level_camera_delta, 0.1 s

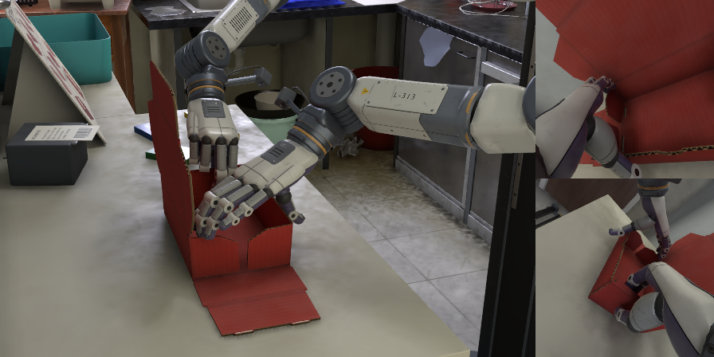R -80 494 1128, -8 98 -20, 29 -18 -94, 8, tips 14 35 123, 23 57 124, 6 57 124, -10 43 55, -22 42 51. L -28 489 959, -18 98 -8, 81 20 56, 96, tips 15 36 106, 21 -129 107, 4 -132 107, -13 -130 104, -30 -124 84. Base. Camera 1311, 0 39 92, 100 0 0

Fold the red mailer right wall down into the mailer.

R500499496502500498506t500497500i500504500m500504500r499499501l501499501 L502509499503499495500t501500500i500500500m501507504r500500500l500499499 B500500500
